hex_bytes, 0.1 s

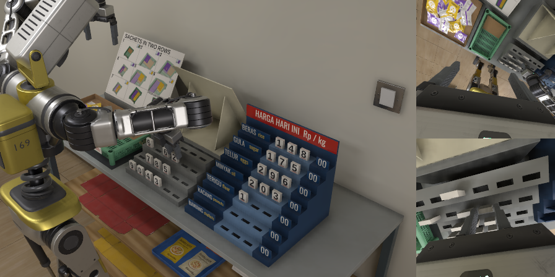R -140 925 1397, 18 97 19, 71 0 -71, 37. L -393 573 1614, 0 100 0, 88 0 -47, 110. Base. Camera 1043, -1 53 85, 100 2 0

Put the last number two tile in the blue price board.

8017F181A800800800AA6800800800800800800000800800800
